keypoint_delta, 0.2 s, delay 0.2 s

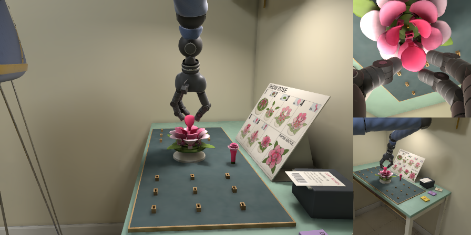R 50 202 886, 2 94 34, -92 -12 38, 29, tips 0 -26 176, 15 29 178, -15 20 176. Base. Camera 1174, 0 23 97, 100 2 0

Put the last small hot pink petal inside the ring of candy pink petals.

R499524499486498505513502494t500507498i500491498m500501500 B500500500
